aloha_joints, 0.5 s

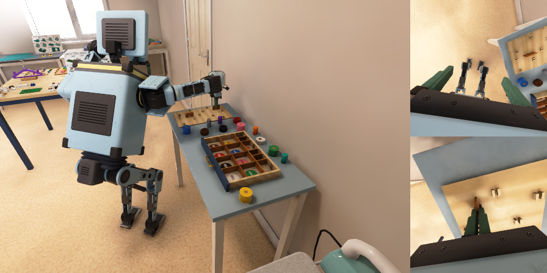R joints -51 128 70 72 99 -77 71, 598 -436 33, 0 -1 -100, -80 -60 1, 4. L joints 152 17 -81 106 122 -98 94, 366 16 303, 0 0 -100, 0 -100 0, 110. Torso joints 324. Base. Camera -846 -826 720, 80 27 -54, 31 -95 -2
[2.650, 0.290, -1.408, 1.848, 2.131, -1.712, 1.640, 1.00, -0.882, 2.229, 1.215, 1.253, 1.721, -1.352, 1.242, 0.04, 0.324, 0.000, 0.000, 0.000]

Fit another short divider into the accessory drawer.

[2.650, 0.290, -1.408, 1.848, 2.131, -1.712, 1.640, 1.00, -0.775, 2.205, 1.217, 1.284, 1.744, -1.451, 1.245, 0.00, 0.324, 0.000, 0.000, 0.000]
